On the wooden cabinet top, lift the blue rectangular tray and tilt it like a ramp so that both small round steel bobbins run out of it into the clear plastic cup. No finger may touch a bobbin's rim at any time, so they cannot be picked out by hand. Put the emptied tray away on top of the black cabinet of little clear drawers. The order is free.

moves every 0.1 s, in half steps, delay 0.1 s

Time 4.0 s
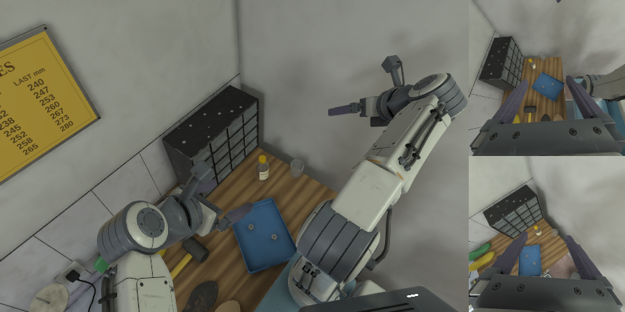C551 R561626384476572565597519516080e528596289 L489622324542568560581503441080e483595217

hold
R500496500 L500496500
R500484500e500484500 L500484500e500484500
R500466500e500466500 L500466500e500466500
R500446500e500450500 L500446500e500450500
R500434500e502444502 L500432500e500444502
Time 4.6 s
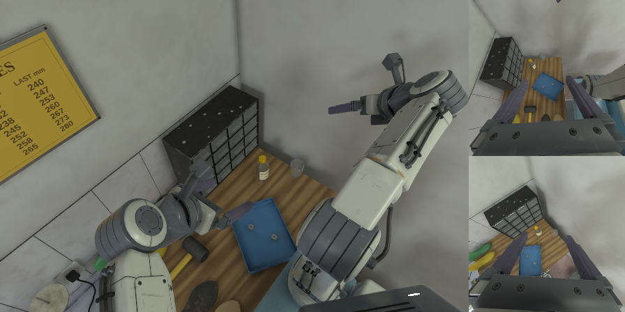C551 R561623384476572565597519516080e528594289 L489620324542568560581503441080e483593217

R500436500e502444502 L500436500e500444502
R500438500e502444502 L500438500e500444502
R500442500e500444500 L500444500e500444500
R500444500e500444500 L500446500e500444500
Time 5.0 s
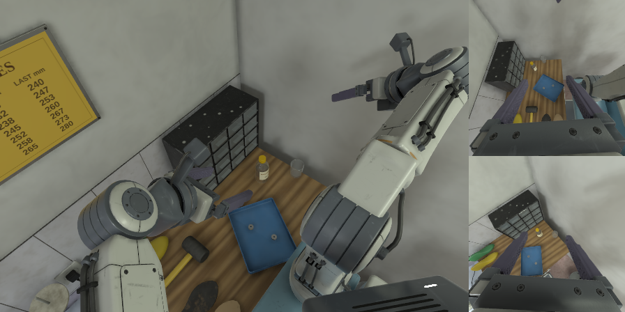C551 R561613384476572565597519516080e528585289 L489609324542568560581503441080e482584217

R500446500e500444500 L500446500e500444500
R500448500e498444500 L500448500e500444498
R500458500e498444498 L500458500e501444496
R500474500 L500474500
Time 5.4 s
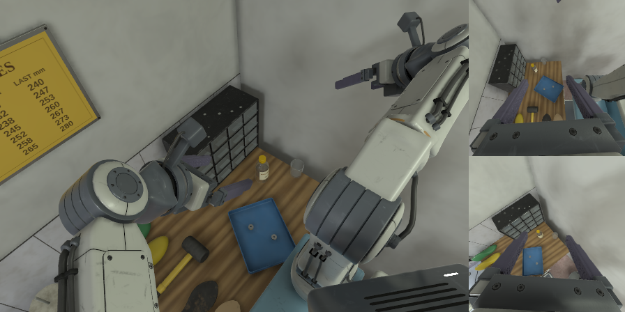C551 R561604384476572565597519516080e528575289 L489600324542568560581503441080e482575217

hold
L500496500
R500498500
hold
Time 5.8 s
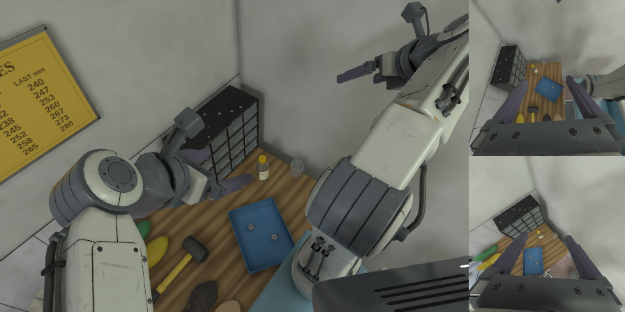C551 R561601384476572565597519516080e528571289 L489597324542568560581503441080e483570217

hold
hold
R499510504500496500500
R497524508500490500500
R494552515502480498500
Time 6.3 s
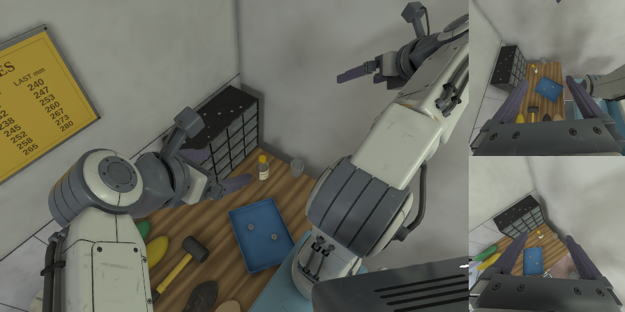C551 R561602384474572565597519518080e528571290 L489597324542568560581503441080e483570217

R489578521505470497500
R483606522507462497500
R475628520507456497500
R470640514507454497500
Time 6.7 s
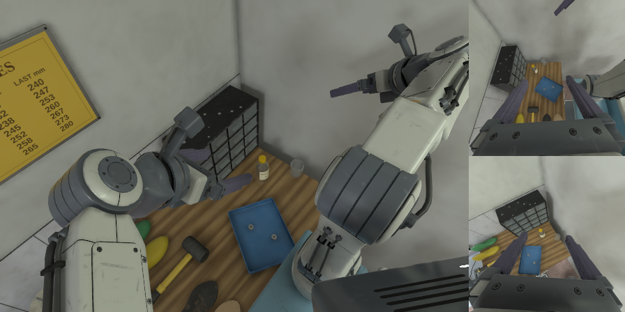C551 R559614387465571562593517533080e531570292 L489597324542568560581503441080e483570217

R465646507509454497494
R462648500509456497500
R458648494509458497494
R456648485509458497500
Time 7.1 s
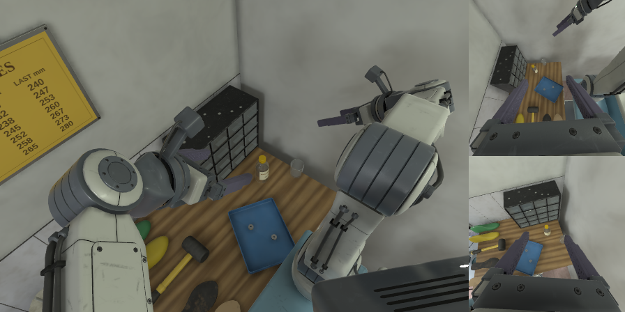C551 R552641388450568553580513559068e540569303 L489597324542568560581503441080e483570217

R454648481507458497494
R453648475507460495500
R452648470507460495494
R451646464507462495500
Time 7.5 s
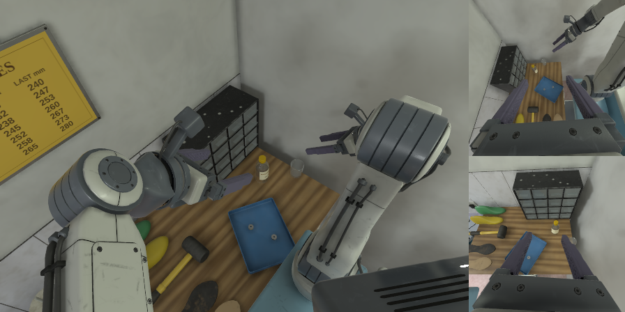C551 R544666385440567543564509576056e550572316 L489597324542568560581503441080e483570217

R451644462507462495494
R450644458507462495500
R451642452505460495494
R450642446505460495500
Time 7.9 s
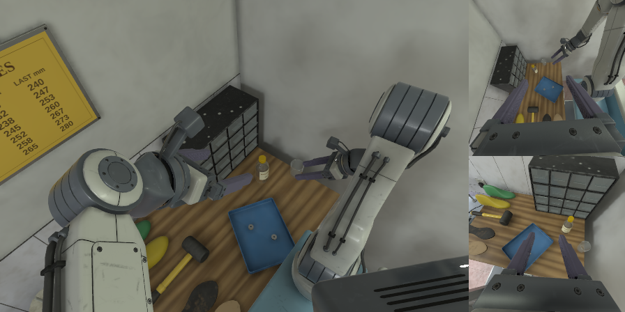C551 R536690378433567532547505588044e561580333 L489597324542568560581503441080e483570217

R450640442505460495494
R449638438505460495500
R447636433505460495494
R449632425503458494500
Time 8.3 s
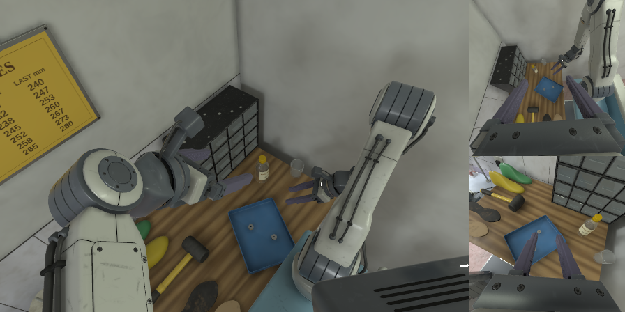C551 R529710370429568520529502596032e568591348 L489597324542568560581503441080e483570217

R450628419503456494500
R451624412503454494500
R452620406503454496500
R453612398500452498500
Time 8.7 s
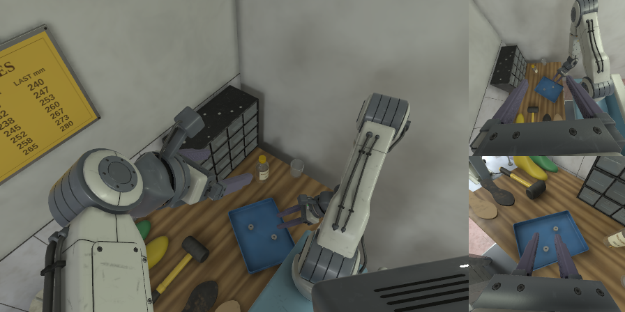C551 R521731357428570503504500600032e572611364 L489597324542568560581503441080e483570217

R456600392500452498500
R463582397500456500500
R472562409500462500500
R480542430500472500500
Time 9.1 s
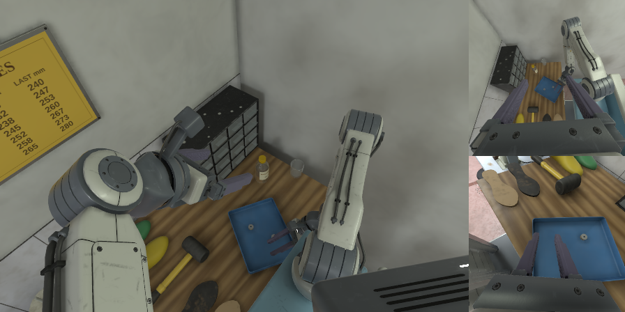C551 R513748338430570483476500597032e568636376 L489597324542568560581503441080e483570217

R488524450498480500500
R492512472
hold
hold
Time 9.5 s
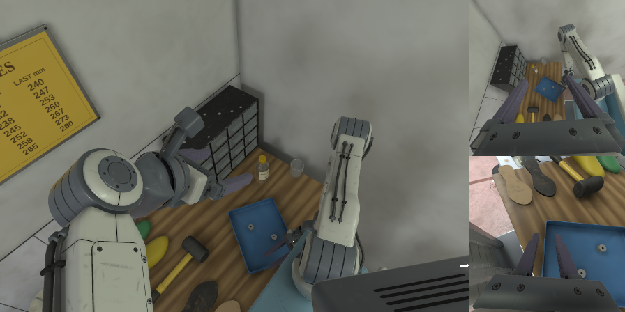C551 R511751332432570477468500595032e565641378 L489597324542568560581503441080e483570217

hold
hold
R500512498500500502500
R499526496
R497546495
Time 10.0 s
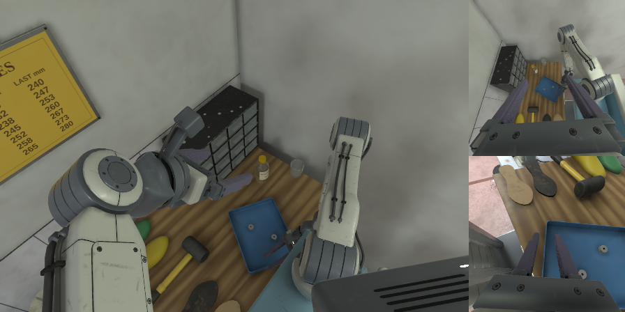C551 R511753332432569476468500595032e566643378 L489597324542568560581503441080e483570217

R497558495502500500500
R497558495
R499550496
R500536498
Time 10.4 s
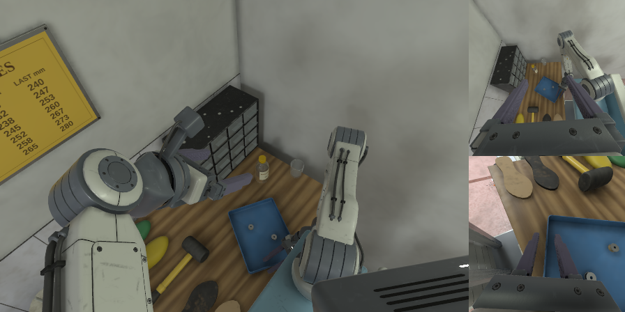C551 R511762331432569477467500595032e566653378 L489597324542568560581503441080e483570217

R500526500
hold
hold
hold
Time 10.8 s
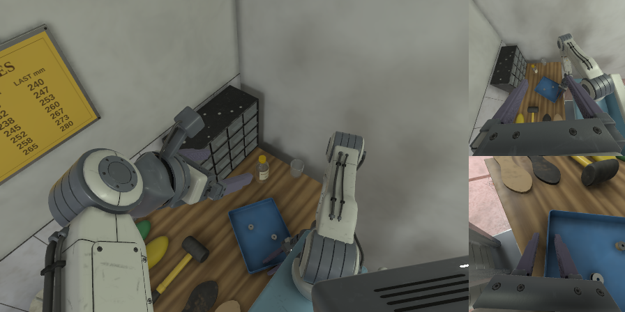C551 R511765331432569477468500595032e566656378 L489597324542568560581503441080e483570217

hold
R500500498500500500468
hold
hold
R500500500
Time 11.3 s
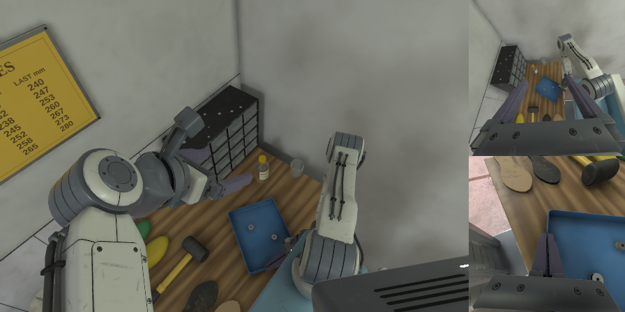C551 R511765331432569477468500595002e566656378 L489597324542568560581503441080e483570217

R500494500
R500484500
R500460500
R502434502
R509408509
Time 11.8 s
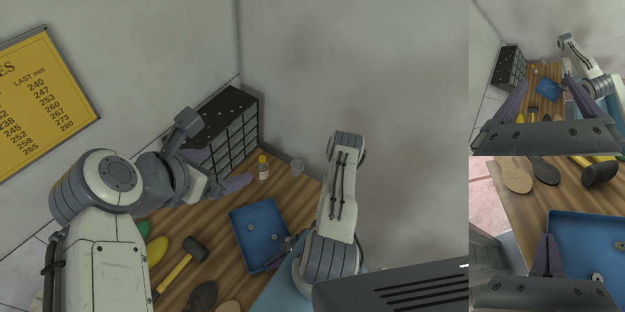C551 R511762331432569477468500595002e565651378 L489597324542568560581503441080e483570217

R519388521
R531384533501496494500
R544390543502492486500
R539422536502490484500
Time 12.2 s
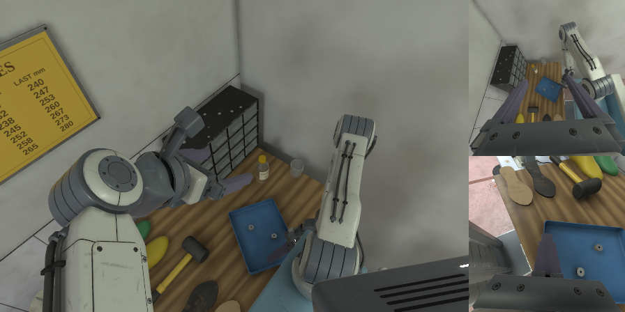C551 R514744335433571477467500594000e566628374 L489597324542568560581503441080e483570217

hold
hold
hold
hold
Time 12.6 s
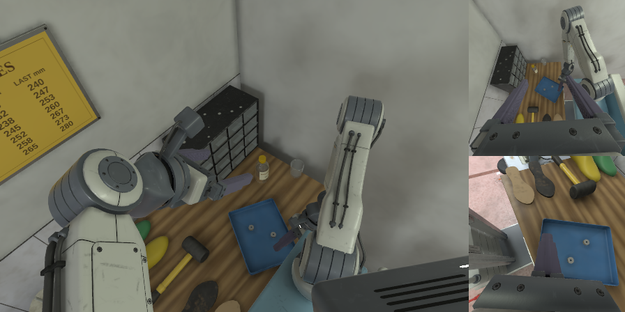C551 R518737338439575475463501593000e563618371 L489597324542568560581503441080e483570217

R498500498500500500532
R492504489500502502500
R481512477499504506500
R474534470498506510500
